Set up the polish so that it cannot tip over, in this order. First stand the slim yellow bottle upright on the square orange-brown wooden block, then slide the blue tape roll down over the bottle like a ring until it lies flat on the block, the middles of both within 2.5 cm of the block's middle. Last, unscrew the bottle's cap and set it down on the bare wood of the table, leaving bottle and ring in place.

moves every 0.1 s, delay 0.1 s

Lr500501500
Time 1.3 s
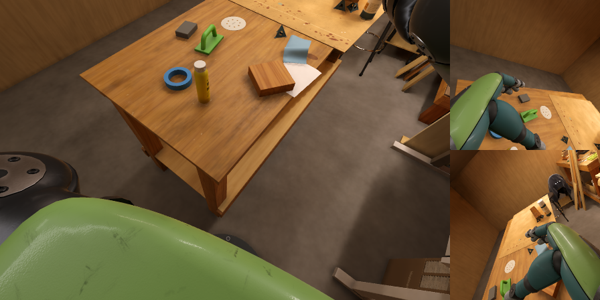C561 R544523343449527582585499553096t515488623i521606624m504606625r487607622l472604602e613560270 L458520359561538570576498435096t515512623i521394624m504394625r487393622l472396602e372534291

L501505502500501501500t500497501i500502501m500501500r500502500l500501501
L501512505499502502500t500492502i500504501m500502500
L502520509498504503500t500497501i500501500m500501500
L503528513498505504500t500501500m500501500
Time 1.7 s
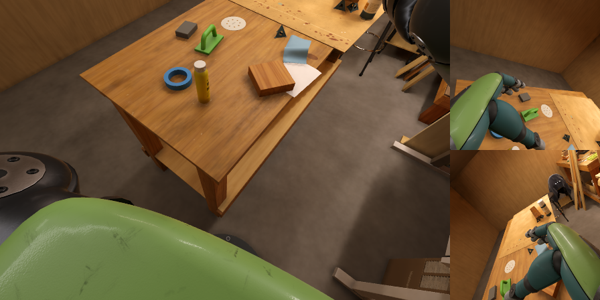C561 R544523343449527582585499553096t515488623i521606624m504606625r487607622l472604602e613560270 L458524361562539568574499433096t515507624i521397625m504395625r487395622l472397603e371532289

L505536516497506505500
L505543518496508506500
L505546519496508506500
L504547518496508506500
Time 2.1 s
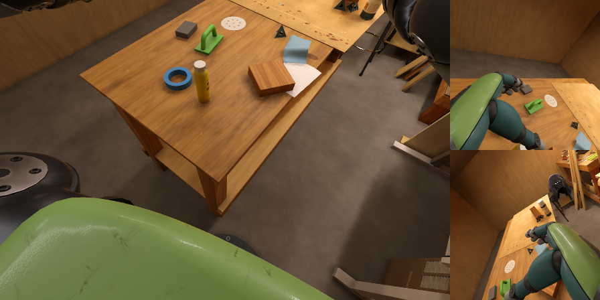C561 R544523343449527582585499553096t515488623i521606624m504606625r487607622l472604602e613560270 L461541368565548559567501425096t515510624i521396624m504395625r487395622l472397603e370529285

L505549517496509506500
L504549516496509507500
L504548514496508507500
L503549512495508506500
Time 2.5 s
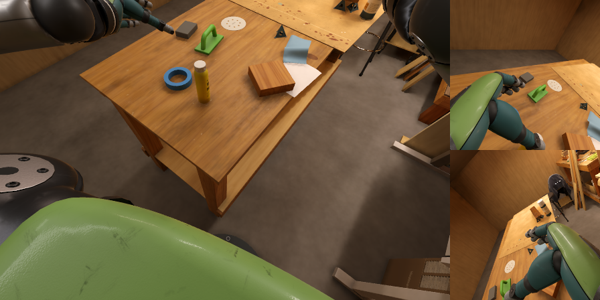C561 R544523343449527582585499553096t515488623i521606624m504606625r487607622l472604602e613560270 L463562375567557546556502417096t515510624i521396624m504395625r487395622l472397603e371531288

L502550510495508506500
L502549508496508507500
L501544505497507506500
L500538503497506505500
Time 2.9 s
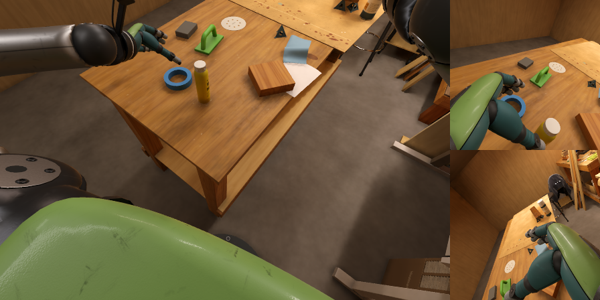C561 R544523343449527582585499553096t515488623i521606624m504606625r487607622l472604602e613560270 L465584378567566534545501411096t515510624i521396624m504395625r487395622l472397603e373536294

L500529501497505504500
L500521500498503503500
L500512500499502501500
L500505500
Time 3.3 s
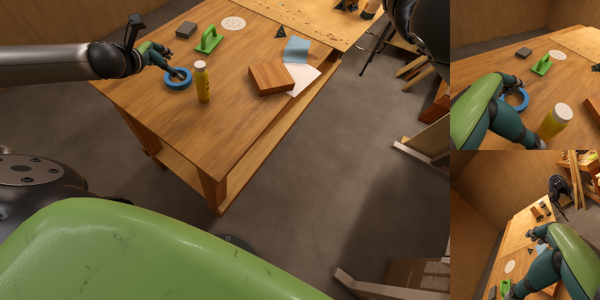C561 R544523343449527582585499553096t515488623i521606624m504606625r487607622l472604602e613560270 L465596379565571527539500408096t515510624i521396624m504395625r487395622l472397603e374540297

hold
hold
L507502499
L514506497
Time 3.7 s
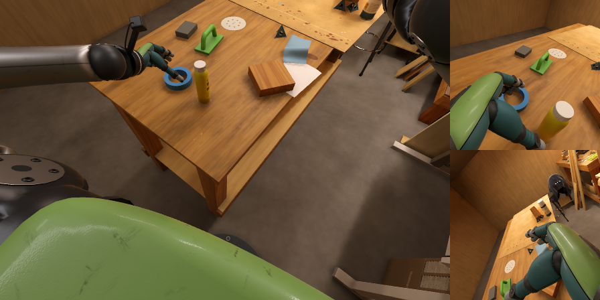C561 R544523343449527582585499553096t515488623i521606624m504606625r487607622l472604602e613560270 L465597379565571527538500408096t515510624i521396624m504395625r487395622l472397603e374540297

L520512498
L524517501
L524521505
L522523507
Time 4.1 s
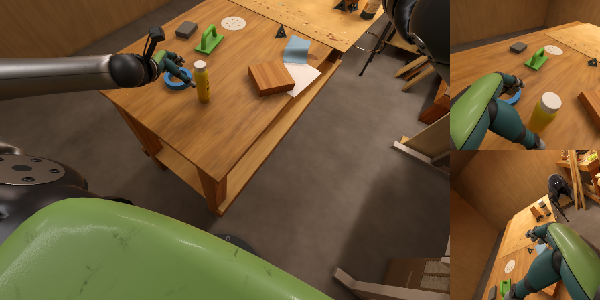C561 R544523343449527582585499553096t515488623i521606624m504606625r487607622l472604602e613560270 L474602379566570527538500407096t515510624i521396624m504395625r487395622l472397603e377549303

L518520506
L514516505
L510512504
L508509503
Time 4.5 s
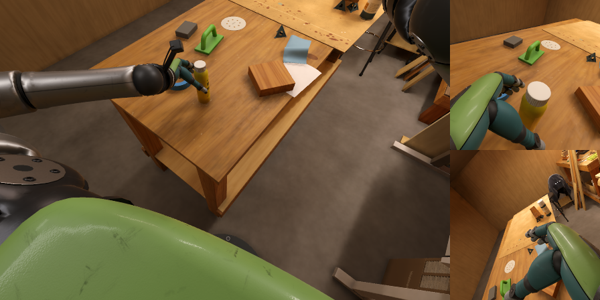C561 R544523343449527582585499553096t515488623i521606624m504606625r487607622l472604602e613560270 L482610381566570527538500408096t515510624i521396624m504395625r487395622l472397603e383561309

L505505502
hold
hold
hold
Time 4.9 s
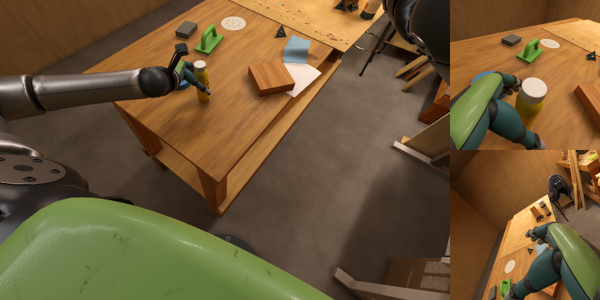C561 R544523343449527582585499553096t515488623i521606624m504606625r487607622l472604602e613560270 L483612382566570527538500408096t515510624i521396624m504395625r487395622l472397603e385564310

Lt500492501i500509501m500506500r500506500l500502501
Lt500487501i500515501m500511500r500511500l500507503
Lt500487500i500514500m500512500r500512500l500507504
Lt500490500i500512500m500512500r500512500
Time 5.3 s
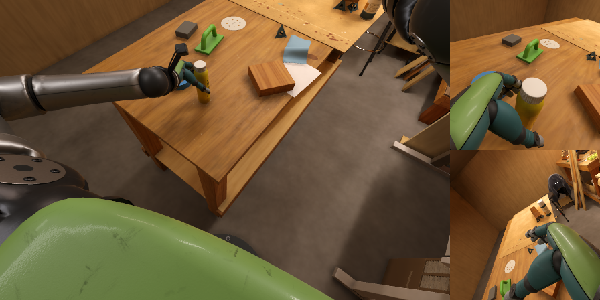C561 R544523343449527582585499553096t515488623i521606624m504606625r487607622l472604602e613560270 L483612382566570527538500408080t515501625i521407625m504403625r488403622l472401605e385564310

Lt500490500i500512500m500512500r500512500l501505503
Lt500487500i500513500m500512500r500512500l501507503
Lt500488500i500512500m500512500r500512500l501510502
Lt500490500i500505500m500512500r500512500l500512501
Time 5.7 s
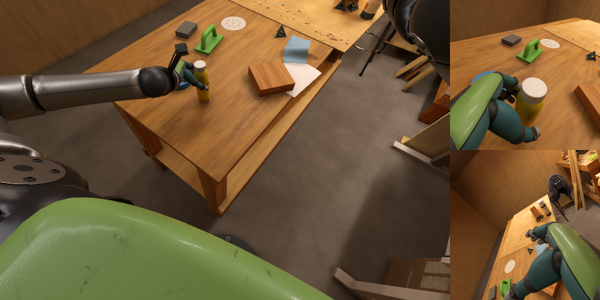C561 R544523343449527582585499553096t515488623i521606624m504606625r487607622l472604602e613560270 L483612382566570527538500408052t515487625i521422625m504418625r488418622l473409609e385564310

Lt500501500i500501500m500499500r500506500l500512500
Lt501492498i500504499m500499499l500509500
Lt502479495i499512498m500502499
Lt502470491i499516496m500507498l500502500
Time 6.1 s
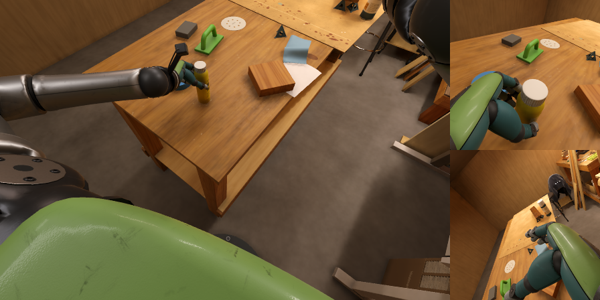C561 R544523343449527582585499553096t515488623i521606624m504606625r487607622l472604602e613560270 L483612382566570527538500408043t515481624i521425625m504422625r488426622l473423609e385564310

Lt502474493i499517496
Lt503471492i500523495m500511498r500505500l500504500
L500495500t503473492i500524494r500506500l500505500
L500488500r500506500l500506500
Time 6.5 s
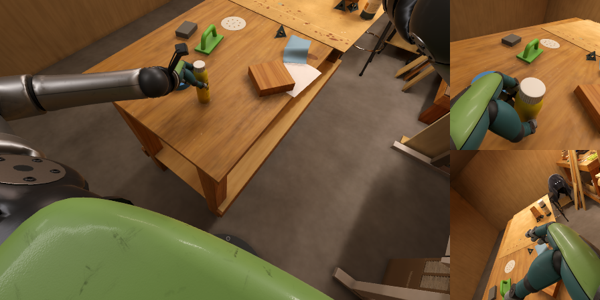C561 R544523343449527582585499553096t515488623i521606624m504606625r487607622l472604602e613560270 L483612382566571527538500408038t515478624i521425625m504424625r488428622l473426609e385564310

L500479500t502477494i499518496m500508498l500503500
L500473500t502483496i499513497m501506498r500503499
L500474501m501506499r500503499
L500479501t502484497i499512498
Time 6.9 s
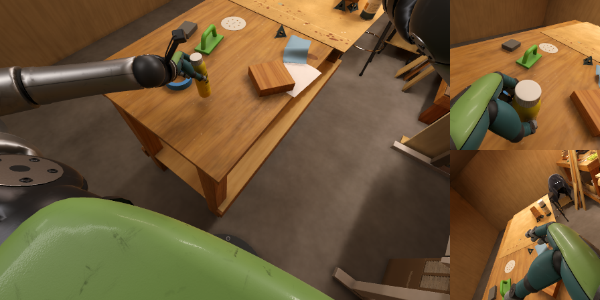C561 R544523343449527582585499553096t515488623i521606624m504606625r487607622l472604602e613560270 L483603382566571527538500408038t515479624i521427625m504425625r487431622l473430609e384561310

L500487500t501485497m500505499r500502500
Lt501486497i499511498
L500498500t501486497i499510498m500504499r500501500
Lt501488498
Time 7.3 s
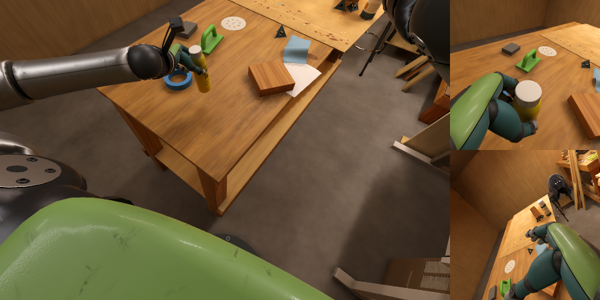C561 R544523343449527582585499553096t515488623i521606624m504606625r487607622l472604602e613560270 L483598382565571527538500408038t515480624i521428626m504425625r487432622l473430609e384559310

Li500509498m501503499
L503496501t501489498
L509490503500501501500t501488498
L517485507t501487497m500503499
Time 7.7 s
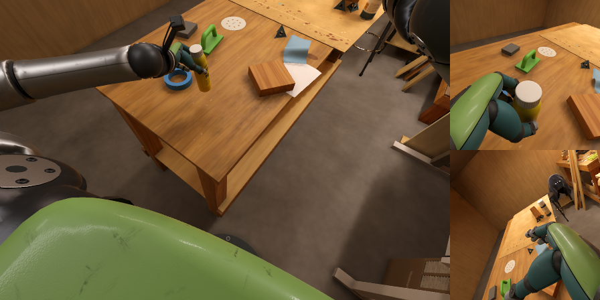C561 R544523343449527582585499553096t515488623i521606624m504606625r487607622l472604602e613560270 L484597382565571527538500407038t515480624i521428625m504425625r487432622l473430609e384560311

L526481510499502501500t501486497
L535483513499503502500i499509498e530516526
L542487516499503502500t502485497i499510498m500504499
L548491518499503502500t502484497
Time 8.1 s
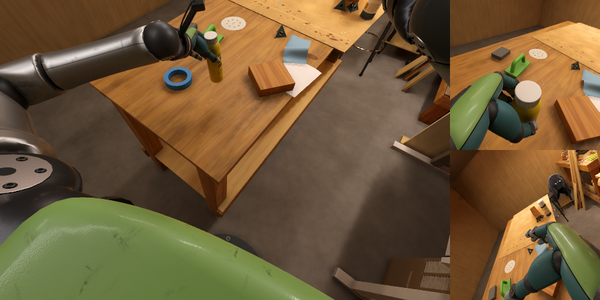C561 R544523343450527582585499553096t515488623i521606624m504606625r487607622l472604602e613560270 L497590387564573524534500406038t515480624i521428625m504425625r487432622l473430609e393566319

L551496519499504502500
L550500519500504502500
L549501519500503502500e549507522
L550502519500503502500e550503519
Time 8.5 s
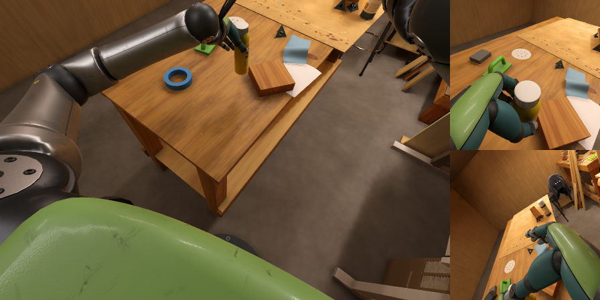C561 R544523343450527582585499553096t515488623i521606624m504606625r487607622l472604602e613560270 L519589396563575519529500404038t515480624i521428625m504425625r487432622l473430609e414573332

L550502519500503502500e551502516
L548506518500503502500e549501512
L544511517500503501500
L533517513500502501500
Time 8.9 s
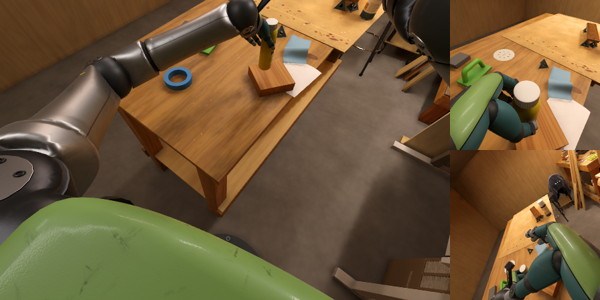C561 R544523343450527582585499553096t515488623i521606624m504606625r487607622l472604602e613560270 L538590403562577516524500403038t515480624i521428625m504425625r487432622l473430609e437574339

L521521508
L510521504500500500500
L502516502
L499511501
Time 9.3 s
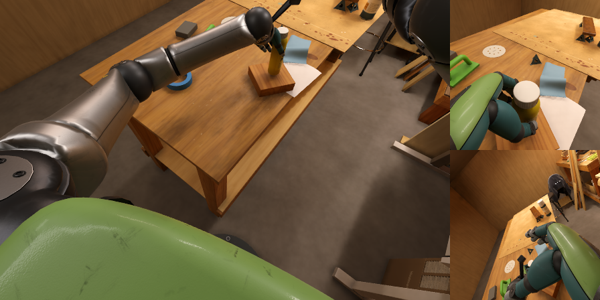C561 R544523343449527582585499553096t515488623i521606624m504606625r487607622l472604602e613560270 L549599407561578514522500402038t515480624i521428625m504425625r487432622l473430609e448577339

L499509500t502485497r501501500
L500506500
hold
hold
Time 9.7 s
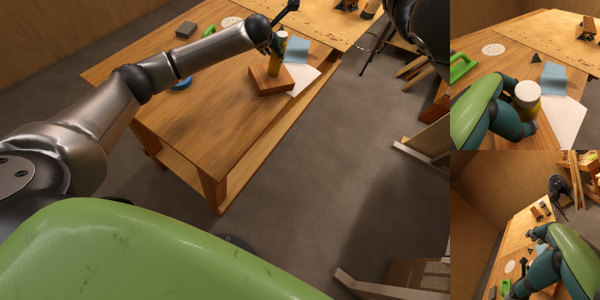C561 R544523343449527582585499553096t515488623i521606624m504606625r487607622l472604602e613560270 L549602407562578514522500402038t516480624i521428625m504426625r488432622l473430609e448578339

Lt500508500i500492500m500492500r500492500l500491500
Lt502521501i500486501m500486502r501487502l503493500
Lt508522501i500486501m500486502r501486502l502487499
Lt506524499i501486500m500486501r500486501l501488498
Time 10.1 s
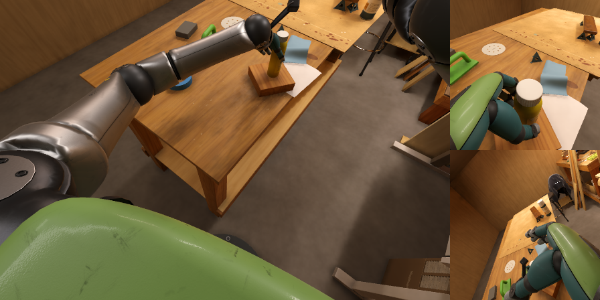C561 R544523343449527582585499553096t515488623i521606624m504606625r487607622l472604602e613560270 L549602407561578514522500402059t517492625i521418626m504416626r488423623l474423609e448579339

L500501500t502522496i501486499m500485500r499486500l498488498
Lt497520494i501486498m500485499r499486499l496489497
L500500500t496518493i500486497m500485498r499486498l496489497
Lt496515492i500486496m500485497r499486497l496489496
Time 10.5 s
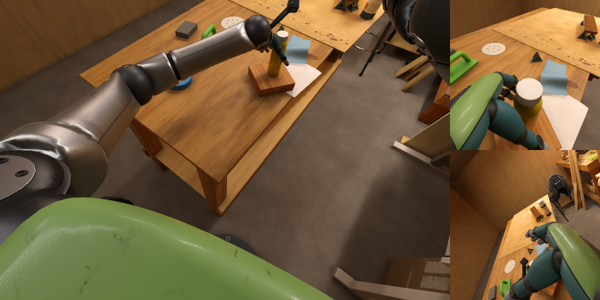C561 R544523343449527582585499553096t515488623i521606624m504606625r487607622l472604602e613560270 L549602407561578514522500403096t520518621i522401625m504398626r488406623l472408607e448579338

Li500486495m500485496r499486497l497489495
Li501486495m500487496r499486496l497489494
Li501487494m500490497r499486495l497490494
Li501489494m500493498r499487494l497490493
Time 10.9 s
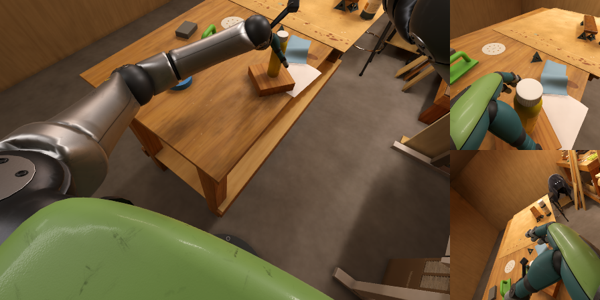C561 R544523343449527582585499553096t515488623i521606624m504606625r487607622l472604602e613560270 L549602407561578514522500403096t517531614i522386620m504382622r487390620l468396602e448579338

L499499500m500495499r499490496l497491493
L495494499m500495499r499493497l497492493
L489487498i500496497r499496498l497492493
L482482497r500496498l498493493e481490502
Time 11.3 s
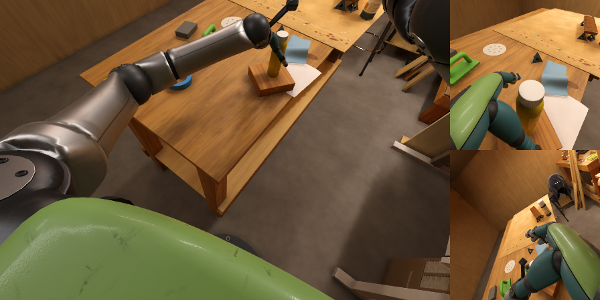C561 R544523343449527582585499553096t515488623i521606624m504606625r487607622l472604602e613560270 L548600407561578514522500403096t517531614i523378616m504373620r485376614l464383592e447578339

L475479495500499500500r500497499l498495494
L465481495501498500500l499497496
L457487495501497499500l499497496
L452495496502496499500
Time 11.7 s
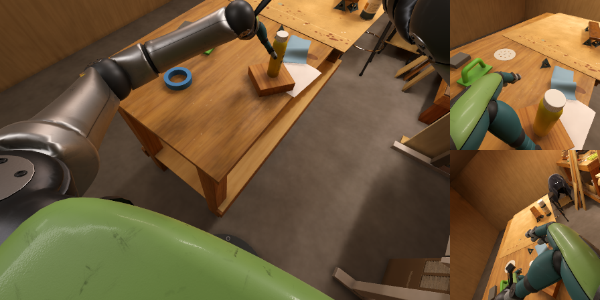C561 R544523343449527582585499553096t515488623i521606624m504606625r487607622l472604602e613560270 L535593405561577516525501403096t517531614i523378616m504372620r485372612l462378587e436575339

L450502496502496500500l499497496e455496486
L450506496502496499500l499497496e455495484
L451509496502495499500e457495481
L451510496502495499500
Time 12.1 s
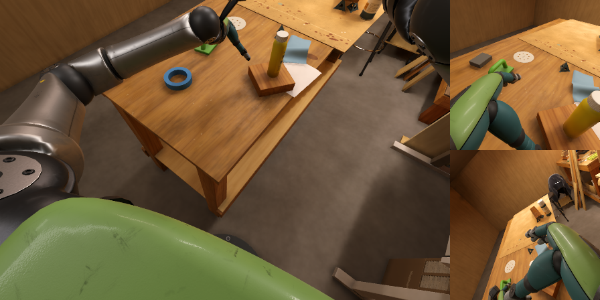C561 R544523343449527582585499553096t515488623i521606624m504606625r487607622l472604602e613560270 L513594403561576523531504405096t517531614i523378616m504372620r485372612l461376584e417574333

L450510497503495499500
L451510497503495499500
L451511497502495499500
L451512497502495500500
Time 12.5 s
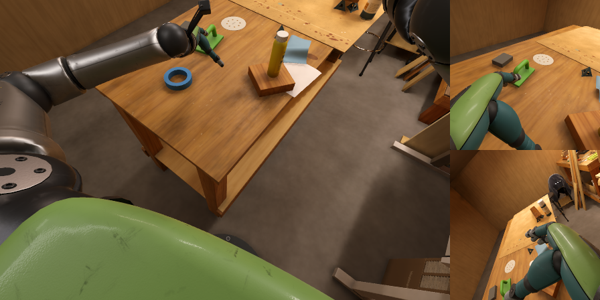C561 R544523343449527582585499553096t515488623i521606624m504606625r487607622l472604602e613560270 L491598402560574531539507408096t517531614i523378616m504372620r485372612l461375582e399571323

L451514496502495500500
L453515496502495499500
L453515497503495499500
L455516497503495499500
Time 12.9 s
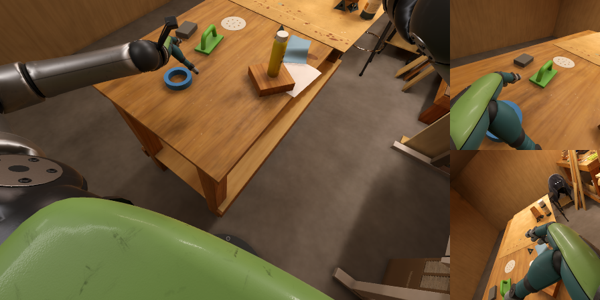C561 R544523343449527582585499553096t515488623i521606624m504606625r487607622l472604602e613560270 L472604401558572537545509411096t517531614i523378616m504372620r485372612l461374582e385563312

L456517497502495499500
L462515497502495500500
L468514497501496500500
L477511498501497500500
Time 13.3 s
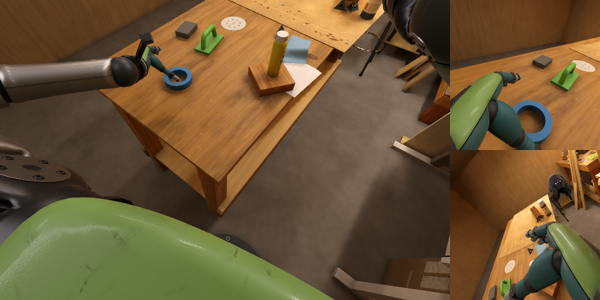C561 R544523343449527582585499553096t515488623i521606624m504606625r487607622l472604602e613560270 L452611400556570545553512416096t517531614i523378616m504372620r485372612l461374582e378554304

L484508499
L492504500
hold
L500500500
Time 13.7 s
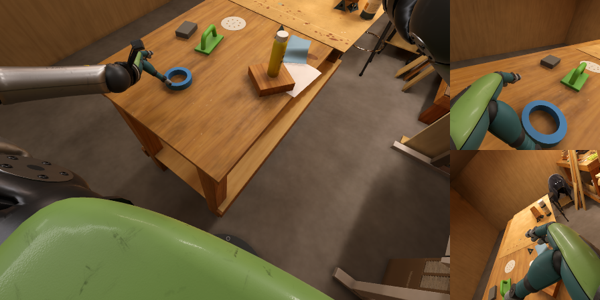C561 R544523343449527582585499553096t515488623i521606624m504606625r487607622l472604602e613560270 L446614399555569546554512417096t517531614i523378616m504372620r485372612l461374582e377551302

hold
L501501501
L505505504
L510510509
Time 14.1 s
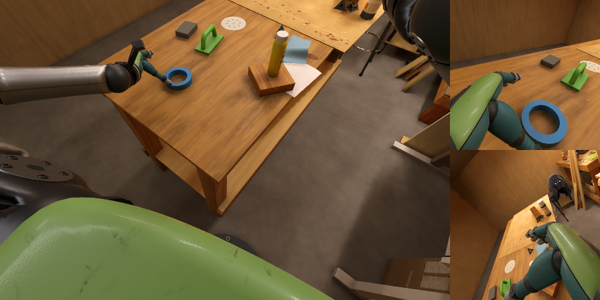C561 R544523343449527582585499553096t515488623i521606624m504606625r487607622l472604602e613560270 L446615400555569546554512417096t517531614i523378616m504372620r485372612l461374582e377551302

L516515514e512524512
L519519516
L518521515
L514521512
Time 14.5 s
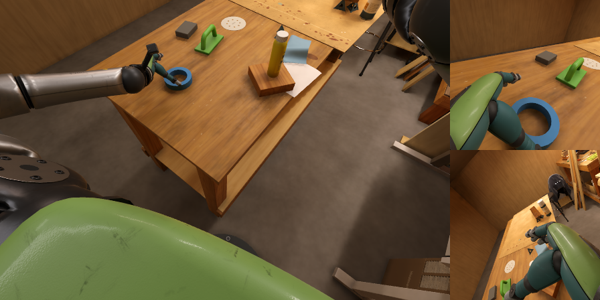C561 R544523343449527582585499553096t515488623i521606624m504606625r487607622l472604602e613560270 L453622406555569546554512417096t517531614i523378616m504372620r485372612l461374582e382561307

L510516508
L506512504
L503510502
L502508501
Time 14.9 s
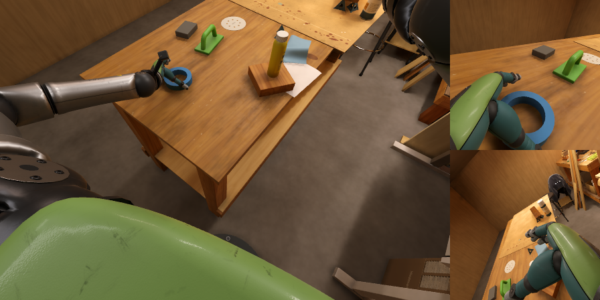C561 R544523343449527582585499553096t515488623i521606624m504606625r487607622l472604602e613560270 L457628409555569546554512417096t517531614i523378616m504372620r485372612l461374582e387570310

L501506500
L500502500
hold
hold
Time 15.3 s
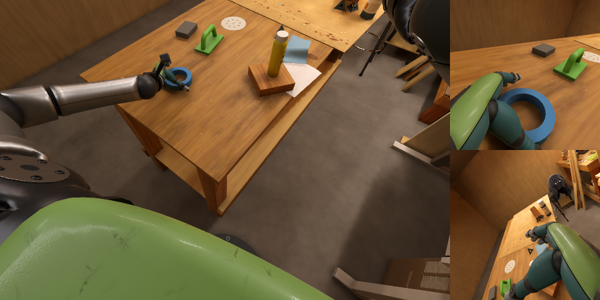C561 R544523343449527582585499553096t515488623i521606624m504606625r487607622l472604602e613560270 L458630409555569546554512417096t517531614i523377616m504372620r485372612l461374582e388571310

Lt499496503m500514506r502513507
Lt499486508
Lt498480508m500514505r501514507
Lt497478507m500508502r501510504
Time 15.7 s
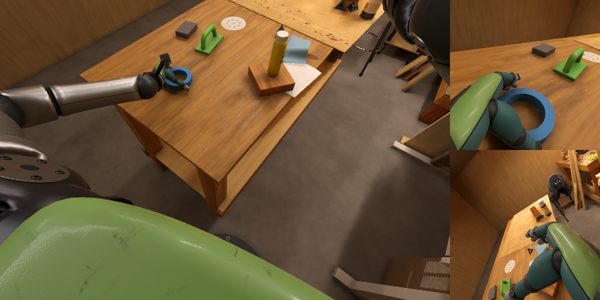C561 R544523343449527582585499553096t515488623i521606624m504606625r487607622l472604602e613560270 L458630409555569546554512417096t516522619i523377616m504384625r487383619l461374582e388571311

Lt498479504m500506500r500508502
Lt498483503m500505500r500506501
Lt504492501m501507500r500504500
Lt502494501m501509501r501507501
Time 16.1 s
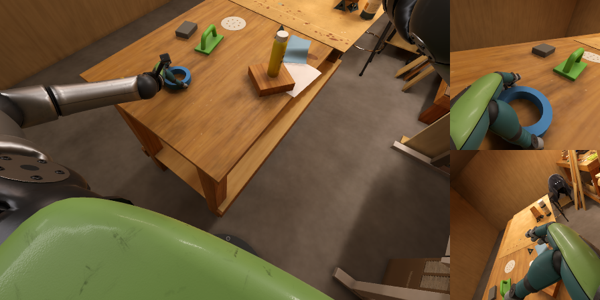C561 R544523343449527582585499553096t515488623i521606624m504606625r487607622l472604602e613560270 L458630409555569546554512417096t514506624i523377616m503386625r487391621l461374582e388571310

Lt506495501
Lt505494502m501506502r501505501
Lt502492502r501502501
Lt494491501
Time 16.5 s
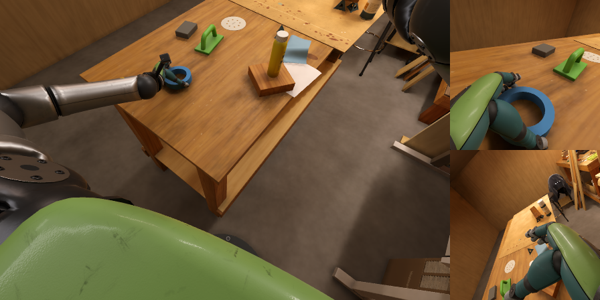C561 R544523343449527582585499553096t515488623i521606624m504606625r487607622l472604602e613560270 L458630409555569546554512417096t520508623i523377616m504389625r487394621l461374582e388571310

L500499500
L500492500
L500483501
L500476501
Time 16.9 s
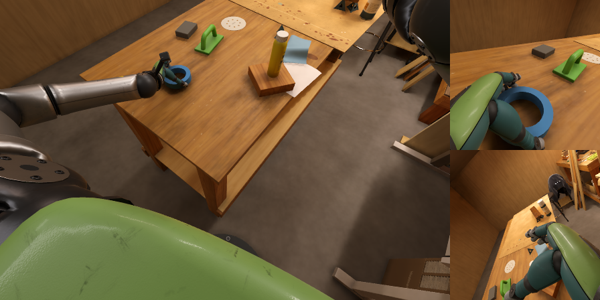C561 R544523343449527582585499553096t515488623i521606624m504606625r487607622l472604602e613560270 L458628409555569546554512417096t515507623i523377616m504388625r488393621l461374582e387571310

L500474500
L500477500
L500484500
L500490500500500499500
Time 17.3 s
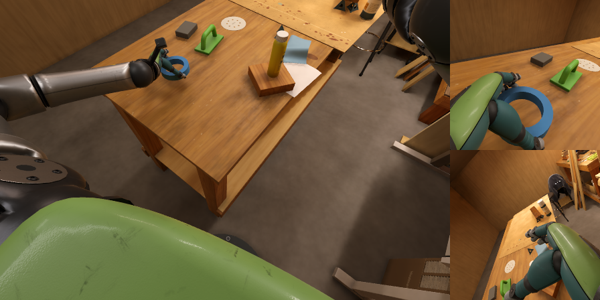C561 R544523343449527582585499553096t515488623i521606624m504606625r487607622l472604602e613560270 L458618410555569546554512417096t515507623i523377616m505388625r487393621l461374582e385566310

hold
hold
hold
L507495500
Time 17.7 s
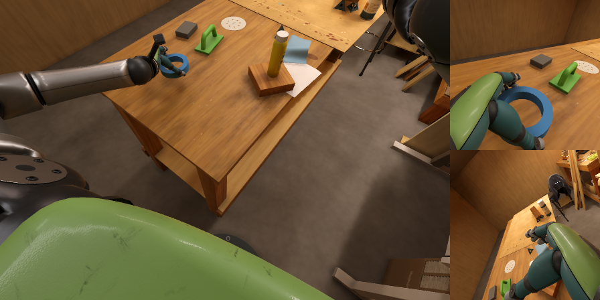C561 R544523343449527582585499553096t515488623i521606624m504606625r487607622l472604602e613560270 L458616409556569546554512417096t515507623i523377616m505388625r487393621l461374582e385564310

L514489500500502500500
L522484499500503500500
L527480498500503500500e508500509
L533475498500504500500
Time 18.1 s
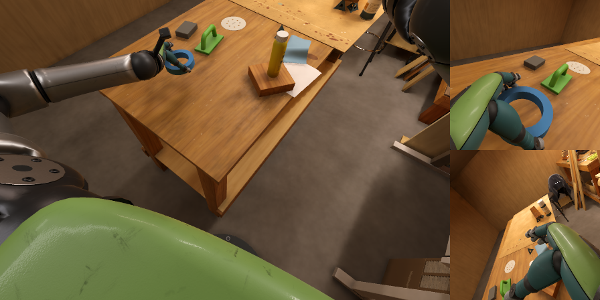C561 R544523343449527582585499553096t515488623i521606624m504606625r487607622l472604602e613560270 L463612409557569545553512416096t515507623i523377616m505388625r487393621l461374582e386565311

L538471498500505500500
L540470498500506500500
L541470498500506500500
L541471498500505500500
